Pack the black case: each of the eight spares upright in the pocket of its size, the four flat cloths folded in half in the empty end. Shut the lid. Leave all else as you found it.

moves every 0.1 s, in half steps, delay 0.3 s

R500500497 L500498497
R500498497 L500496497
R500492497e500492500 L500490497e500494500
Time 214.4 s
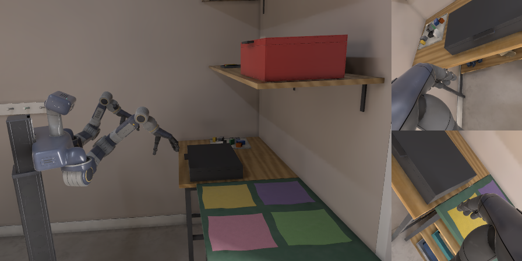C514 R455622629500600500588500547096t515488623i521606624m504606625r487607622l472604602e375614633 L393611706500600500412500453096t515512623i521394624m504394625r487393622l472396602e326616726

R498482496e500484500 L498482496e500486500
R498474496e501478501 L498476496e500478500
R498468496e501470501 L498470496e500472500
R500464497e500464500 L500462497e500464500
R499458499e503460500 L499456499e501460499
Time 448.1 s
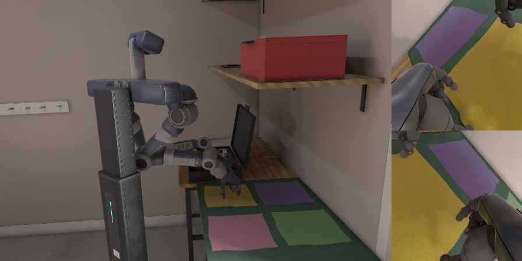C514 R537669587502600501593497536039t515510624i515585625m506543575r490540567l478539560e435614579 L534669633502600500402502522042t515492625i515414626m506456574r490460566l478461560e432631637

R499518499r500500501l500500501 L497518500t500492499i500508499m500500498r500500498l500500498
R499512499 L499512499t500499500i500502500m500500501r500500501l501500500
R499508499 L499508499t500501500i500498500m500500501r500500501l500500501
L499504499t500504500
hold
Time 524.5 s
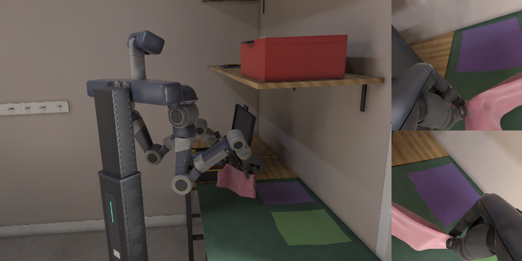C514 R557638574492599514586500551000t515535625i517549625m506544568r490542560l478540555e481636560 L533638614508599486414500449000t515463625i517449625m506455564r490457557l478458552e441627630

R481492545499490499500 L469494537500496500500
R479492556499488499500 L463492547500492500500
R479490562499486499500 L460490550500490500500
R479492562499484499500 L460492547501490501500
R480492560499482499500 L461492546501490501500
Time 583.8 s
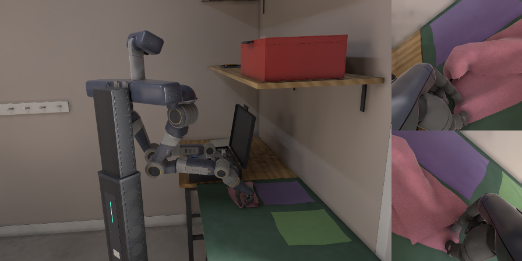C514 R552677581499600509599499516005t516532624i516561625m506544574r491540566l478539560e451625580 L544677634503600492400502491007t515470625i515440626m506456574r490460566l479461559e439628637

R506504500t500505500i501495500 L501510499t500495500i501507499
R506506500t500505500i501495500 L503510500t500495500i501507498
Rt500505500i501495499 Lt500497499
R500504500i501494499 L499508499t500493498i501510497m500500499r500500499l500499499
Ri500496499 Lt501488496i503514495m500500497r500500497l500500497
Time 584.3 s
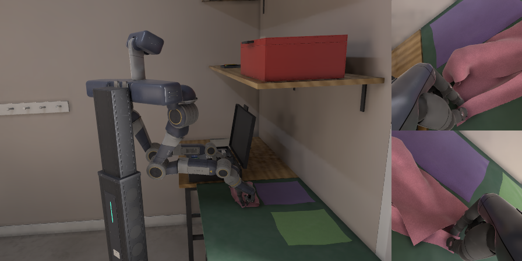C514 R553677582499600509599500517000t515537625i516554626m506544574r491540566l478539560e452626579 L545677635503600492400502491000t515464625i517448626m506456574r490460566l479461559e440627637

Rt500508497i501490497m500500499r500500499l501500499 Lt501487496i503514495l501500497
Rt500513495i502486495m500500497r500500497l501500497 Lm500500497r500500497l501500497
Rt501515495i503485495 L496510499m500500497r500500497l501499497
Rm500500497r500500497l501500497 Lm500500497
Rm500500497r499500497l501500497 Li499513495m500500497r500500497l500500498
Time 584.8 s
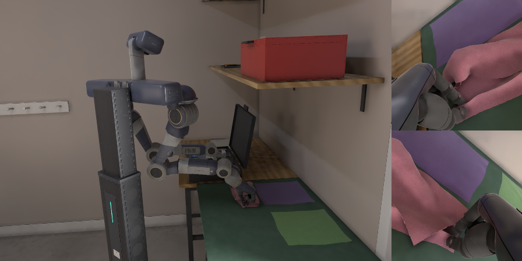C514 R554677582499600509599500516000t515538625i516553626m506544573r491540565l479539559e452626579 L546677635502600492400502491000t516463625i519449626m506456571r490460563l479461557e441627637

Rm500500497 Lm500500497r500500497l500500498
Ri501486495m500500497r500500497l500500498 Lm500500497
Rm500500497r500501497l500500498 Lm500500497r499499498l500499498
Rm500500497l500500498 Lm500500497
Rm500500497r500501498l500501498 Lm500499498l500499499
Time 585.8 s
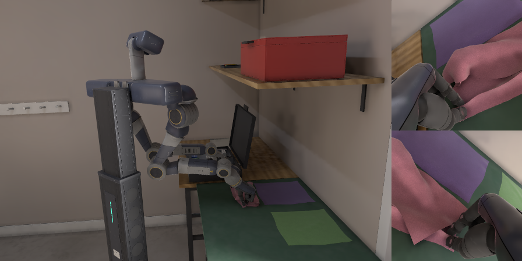C514 R554677582499600509599500516000t515538625i520551626m506544564r490541557l479540552e452626579 L546677635503600492400502491000t515463624i517450625m506455563r490459557l478459551e441627637

R490462499i501489496r500501500 L490460499i502510496
R489462498m500500501 L490462499m500500501
R489462498t502512496i501490496 L490462499
R490464499l500500501 L489464501r500500501
R490464499t502512497e497496506 L487464499500498500500l501501501
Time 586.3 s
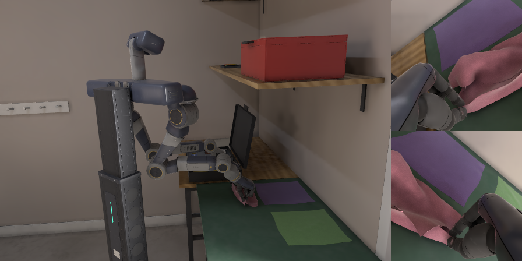C514 R552670582499600509599500516000t514538625i517551626m506545562r490542556l478541551e451625579 L544670634502600492400502491000t515464625i517450625m506455562r490457556l478458551e440628637

R490464502t502511497e500498506 L487464499
R492464503497496500500e504502498 L484464499500496500500
R492466503497494500500l501500500 L483466501501492501500m500500501
R494468503497494500500m500499501 L485468502501492501500
R496472504499494499500 L486472501500494503500
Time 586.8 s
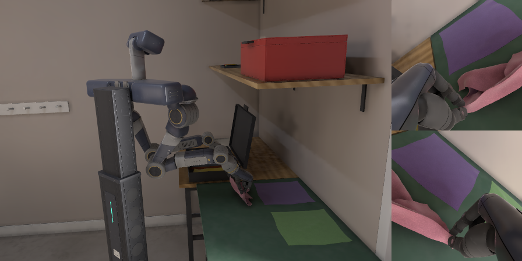C514 R550660582499600509599500517000t513540625i517553626m506545564r490543557l478541552e450624580 L542660634503600492401502489000t515464625i518450625m506455563r490457557l479459552e439628637

R497478503500496500500 L487478502500494503500
R496484502500496500500 L492482500501496501500
R497490500r500500501 L494490500
L496496499
hold
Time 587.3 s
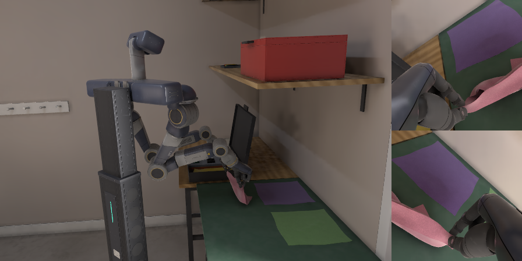C514 R549653583498600507598500522000t513540625i517553626m506544564r490543557l478541552e452626578 L538653635501600493401500483000t515464625i518450625m506455564r490457557l479459552e438628637

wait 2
R499496499 L499494499
R499484499e503488500 L499484499e503486500
R497468500e501470501 L499468499e500468500
R497456500e503460500 L497454500e503458500
R497450500e507462495 L497448500e504456501
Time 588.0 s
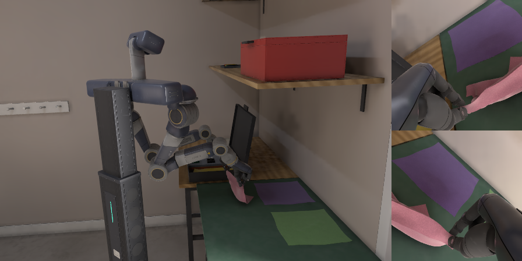C514 R549652583499600507597500522000t513540625i517553626m506544564r490543557l478541552e453626577 L538652635501600493402500483000t515464625i518450625m506455564r490457557l479459552e438628637

R499450499e507464495 L497452500e504458501
R499456499e504462498 L497458500e501460501
R499462499e500460500 L497462500e500460500
R497462500e500458500 L499462499e500460500
R497460500e500460500 L499462499e500460500
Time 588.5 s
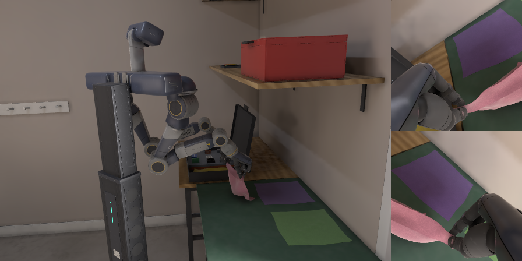C514 R549640583499600507597500523000t513540625i517553626m506544564r490543557l478541552e454617577 L538641635501600493402500483000t515464625i518450625m506455564r490457557l479459552e439618637

R496460499e500460500 L497460500e500460500
R496466499e499458501 L497466500e499460499
R497480500e496464504 L496480499e496468499
hold
L499498499
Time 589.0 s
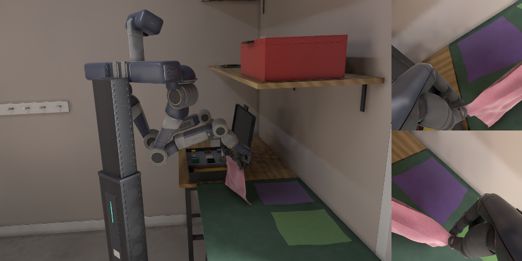C514 R549629583499600507597500522000t513540625i517553626m506544564r490543557l478541552e453606577 L538630635501600493402500483000t515464625i518450625m506455564r490457557l479459552e439607637

R499498499
hold
hold
R497490500499498499500 L493486502501498499500
R496480502500494497500 L489474503
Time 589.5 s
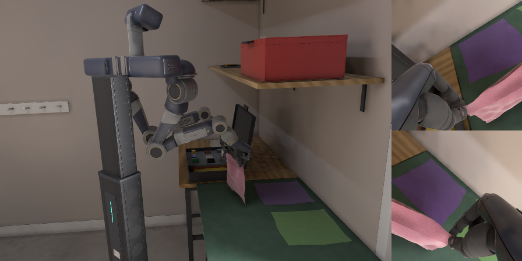C514 R549627583499600507597500522000t513540625i517553626m506544564r490543557l478541552e453601578 L538628635501600493402500483000t515464625i518450625m506455564r490457557l479459552e438603637

R496470504498490496500 L483468506503496497500
R496462510500488494500 L479462508503492494500
R498462514500486494500 L474464508503490494500
R498468517501484493500 L471468509503486494500
R498472520503482494500 L467472510503482494500
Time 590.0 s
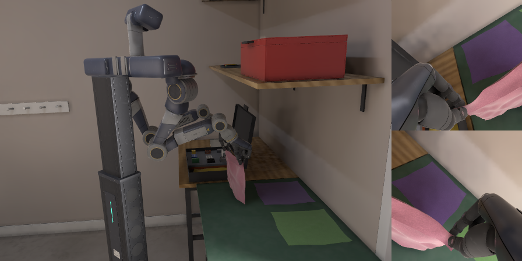C514 R549623584500600506596498526000t513540625i517553626m506544564r490543557l478541552e454602576 L536623636503600494402502481000t515464625i518450625m506455564r490457557l479459552e438604637

R500476524503480494500 L464476510503480494500
R500480527503478494500 L464480510501480496500
R498486526503480497500 L468486509501482496500
R501490520501484499500 L475490507503484497500
R501492514501490499500 L480494504501488499500
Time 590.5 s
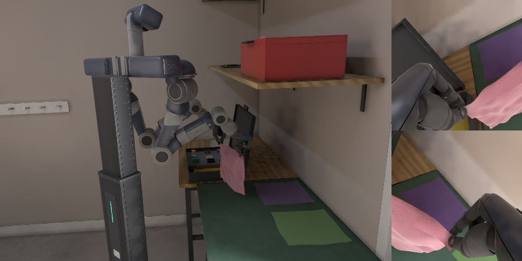C514 R550615589505600507591492541000t513540625i517553626m506544564r490543557l478541552e459605571 L529615639509600498406508467000t515464625i518450625m506455564r490457557l479459552e432606635

R499496507501494499500 L487496502
L494498500
hold
hold
hold
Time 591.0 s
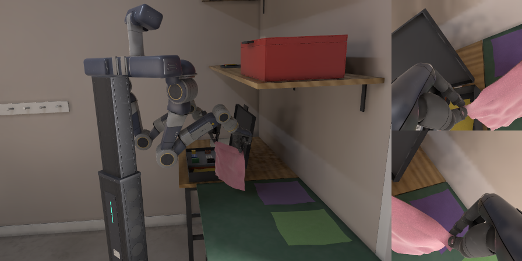C514 R550613594506599509584490553000t513540625i517553626m506544564r490543557l478541552e463607568 L523613641512599500411511455000t515464625i518450625m506455564r490457557l479459552e428608634

hold
hold
R498494509501496499500 L489496503501494499500
R498492520501488499500 L482494508501490499500
R500490533501482499500 L474490511501486499500
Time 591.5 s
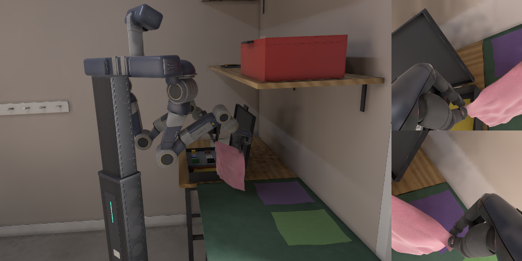C514 R550613594506599509584490553000t513540625i517553626m506544564r490543557l478541552e463607568 L523613641512599500411510456000t515464625i518450625m506455564r490457557l479459552e428607634

R502488540503476497500 L467488516501482499500
R502486542503474497500 L464488516503480497500
R502486545503474497500 L465488514503478497500
R500488548503474497500 L467488513501478499500
R500488548503476497500 L468488514501478499500
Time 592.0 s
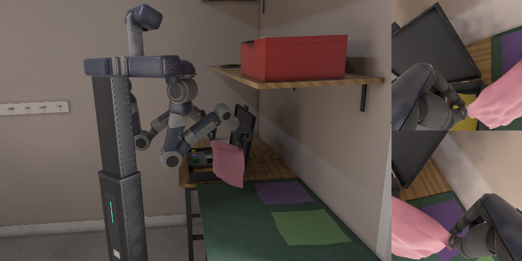C514 R551611601506599511577488563000t513540625i517553626m506544564r490543557l478541552e469609564 L518611644513599502416512447000t515464625i518450625m506455564r490457557l479459552e425608634

R498490550503476497500 L468490514503478497500
R498492550504474496500 L469492513504478498500
R498492550504474496500 L469492513504478498500
R498492552503476497500e564492474 L472494513503476497500
R497492554503474497500e567488477 L474496511503476497500
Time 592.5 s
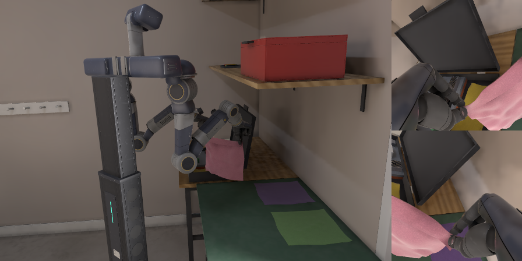C514 R552608614505599514559485579000t513540625i517553626m506544564r490543557l478541552e485611556 L510608648515599507429515431000t515464625i518450625m506455564r490457557l479459552e421609632

R497494554506474497500e562488486 L474496511503476500500
R496496558507474495500e558486493 L474496511506474500500
R493496561504472496500e558482499 L474496511506472500500
R492496563504472496500e557480506 L476496511504472498500
R493496561507472495500 L479496511504474498500t500489497
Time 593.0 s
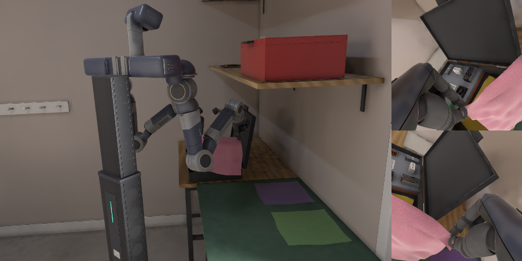C514 R552607629504598518538482591000t513540625i517553626m506544564r490543557l478541552e501608550 L503607652514598513447519417000t515464625i518451625m506455564r490457557l479459552e419610632

R491496557506474497500 L481498509506474500500
R491496554506476497500 L483498509504476501500
R493498550504480498500 L488498511503480500500
R492500544501482499500 L489502512501482501500
R492508539499484499500 L491510510499484501500
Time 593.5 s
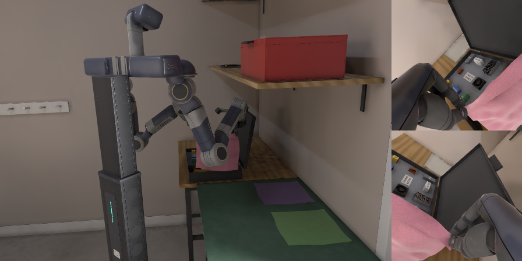C514 R550606646502597523512477597000t512540625i517553626m506544564r490543557l478541552e517603552 L497606655511597521470523408000t515465625i518451625m506455564r490457557l479459552e421609631

R493518537499486499500 L492520509497486500500
R493526531497488500500 L493526510497488500500
R493530526497492500500 L493530510496490502500
R495530517496496499500 L495530509494494500500
R498528511 L496530507
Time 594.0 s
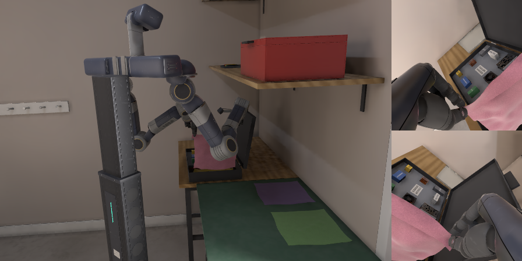C514 R549608658499597523495477597000t512540625i517553626m506544564r490543557l478541552e526598557 L495608658507597523485523404000t515465625i518451625m506455564r490457557l479459552e423609631

R498528509497500497500 L496530507496500499500
R496530504496500499500 L497530506
R496528507 L497530506497500500500
R496528510 L496528510
R497528516 L497526516
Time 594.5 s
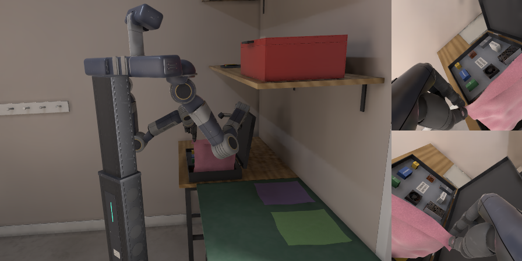C514 R549617663499598519491480598000t512540625i517553626m506544564r490543557l478541552e527598561 L494617660506598519490520402000t515465625i518451625m506455564r490457557l479459552e420609631

R497526521499500499500 L494528522
R496524529e514490518 L496526529
R495526533 L495526533
R495526533 L495526533
R496526531 L495526533
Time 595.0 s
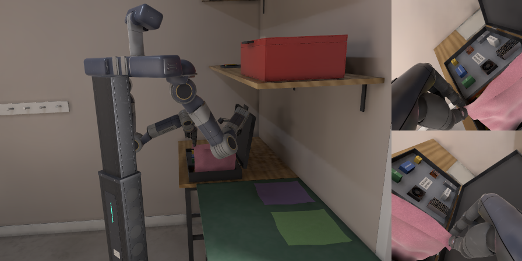C514 R548625667499598518491482598000t512540625i517553626m506544564r490543557l478541552e526598563 L494625664505598518490518402000t515465625i518451625m506455564r490457557l479459552e416610631

R497526530 L496526531
R496526531 L496528531
R497526533 L496530531
R497528533 L495530533
R496530531 L495528533
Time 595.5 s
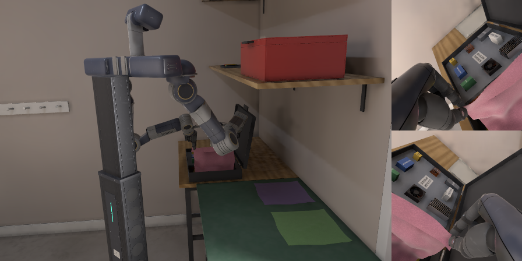C514 R548632676499598517491483598000t512540625i517553626m506544564r490543557l478541552e528596569 L493632673505598518490518402000t515465625i518451625m506455564r490457557l479459552e413610631

R495528533 L495528533
R497526533 L496528531
R496528531 L496528531500500500500
R496528531 L496528531
R496526531 L496528531
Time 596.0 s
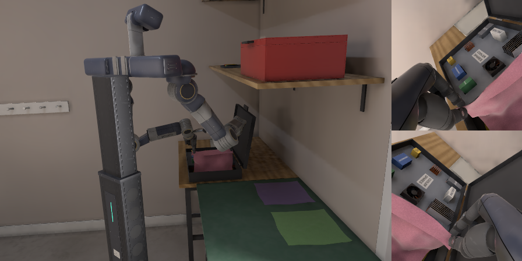C514 R547641685499598517491483598000t512540625i517553626m506544564r490543557l478541552e529594577 L493641682505598518490518402000t515465625i518451625m506455564r490457557l479459552e411611631

R497524527 L496524529
R497522524 L497520524
R498516517 L497516519
R498508511 L498510511
L499504504
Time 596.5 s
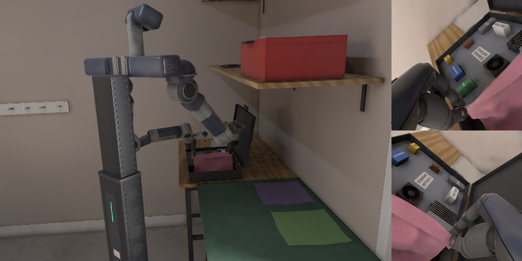C514 R547648694499598517491483598000t512540625i517553626m506544564r490543557l478541552e528590587 L492649691505598517490518402000t515465625i518451625m506455564r490457557l479459552e412611631

hold
hold
hold
hold
hold
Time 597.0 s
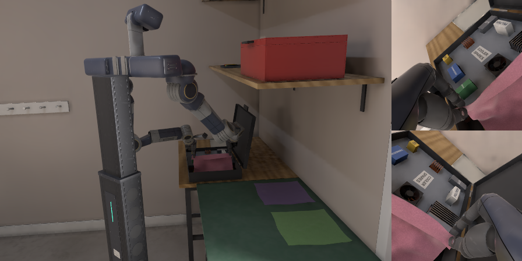C514 R547651697499598518491482598000t512540625i517553626m506544564r490543557l478541552e527589591 L492651694505598517490518402000t515465625i518451625m506455564r490457557l479459552e412611631

R497500492 L498500493497502500500
R498500485497500500500 L498500485
R499502475494500500500 L500500476494500500500
R498502469494498500500 L503502470492500500500
R501504466492498500500 L503504467492502500500
R501506469490498499500 L501506469490502502500
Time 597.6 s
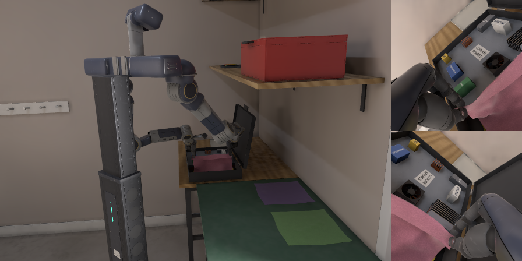C514 R547651695499599516491484598000t512540625i517553626m506544564r490543557l478541552e527590590 L492652692505599516489516402000t515465625i518451625m506455564r490457557l479459552e412611631

R500508470490498499500 L503508470489502503500
R501510469487498499500 L503510470489504503500
R501512472487498499500 L501514472489504503500
R500514473489498498500e510494495 L501516472489502503500
R500516473489500498500 L500516473487500502500
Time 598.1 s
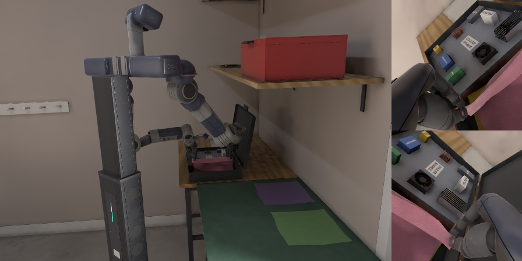C514 R547654686499600508489492599000t512540625i517553626m506544564r490543557l478541552e528591585 L493654684503600507487507401000t515465625i518451625m506455564r490457557l479459552e412611631

R502518474487500499500 L499518475487500502500
R499522477487500499500 L499520477487500502500
R498522479489500498500 L500522479489500501500
R498522479489500498500 L499524480489500501500
R499524480490500499500 L499524480490500502500
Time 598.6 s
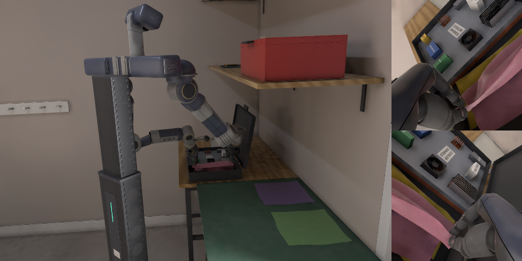C514 R548659679500600496489504599000t512540625i517553626m506544564r490543557l478541552e530591583 L494658676501600495486496401000t515465625i518451625m506455564r490457557l479459552e412610631

R499522483491500498500 L499522483492500500500
R498520487493500499500 L499520486493500499500
R498516490494500500500 L500516492494500500500
R500508494 L497512494
R498504496499500499500
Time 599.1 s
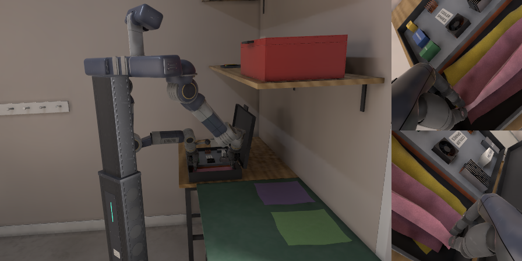C514 R548665673502599487489513598000t512540625i517553626m506544564r490543557l478541552e530591584 L494665671500599486486486402000t515465625i518451625m506455564r490457557l479459552e413610631

L499500499
hold
L499500499
R499496499 L499498499
R497488500503500500500 L497490500503500500500
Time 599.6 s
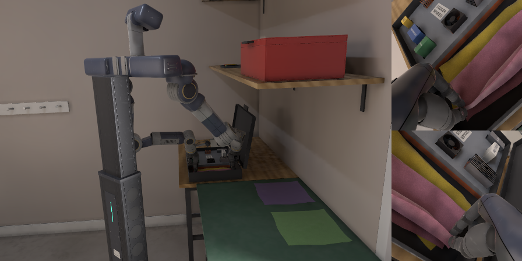C514 R548667672502599484489516598000t512540625i517553626m506544564r490543557l478541552e529591585 L494667670500599484486484402000t515465625i518451625m506455564r490457557l479459552e413610631

R497480503506500500500 L497482503506500500500
R496470504508500500500 L496474504508500500500
R497464506510500501500 L496466507510500498500
R496462510511500502500 L496462510511498499500
R496464513511500502500 L496464513511498499500
R497464516511500502500 L498466517513500498500
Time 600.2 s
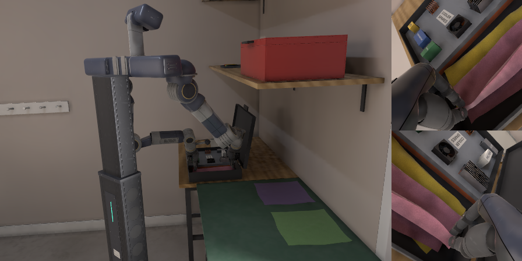C514 R548663674502599489489511599000t512540625i517553626m506544564r490543557l478541552e529592582 L494663671500599489486489402000t515465625i518451625m506455564r490457557l479459552e413610631

R497466519511500502500 L495466520513500498500
R497466521513500501500 L497468521510500498500
R497468524511500499500 L497470524510500498500
R496474526510500501500 L497474527511500499500
R496480529511500502500 L496480529513500498500
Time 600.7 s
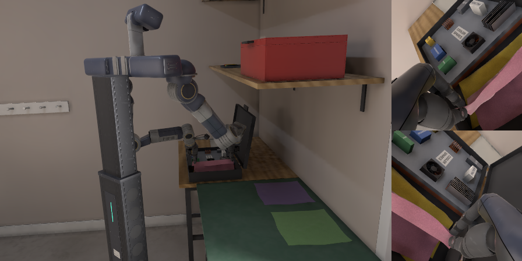C514 R548653679500600500489500599000t512540625i517553626m506544564r490543557l478541552e530592580 L494653676502600500487500401000t515465625i518451625m506455564r490457557l479459552e412611631

R497486530513500501500 L496486531513500498500
R496488531513500501500 L495490533510500498500
R496490531510500501500 L496492531510500498500
R496494529508500500500 L497494527510500498500
R497496521507500501500 L497496521507500498500
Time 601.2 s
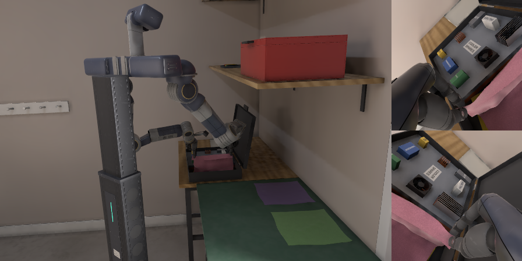C514 R547648687499599511489489599000t512540625i517553626m506544564r490543557l478541552e530592582 L493648685503599510487511401000t515465625i518451625m506455564r490457557l479459552e412611631

R498498514504500501500 L497498516506498500500
R499498504503500500500
R497496500
hold
R499498499
